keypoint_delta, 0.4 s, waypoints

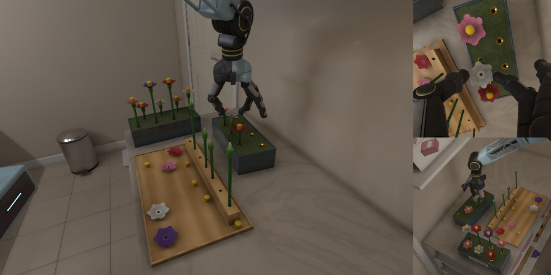R 71 303 687, 2 99 14, 100 -1 -6, 43, tips 0 -36 176, 30 101 173, 0 30 178, -30 100 174. Camera 479, -3 51 86, 100 5 0

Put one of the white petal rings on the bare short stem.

R502511512514500500485500502t500504499i500500500m500495499r500500500
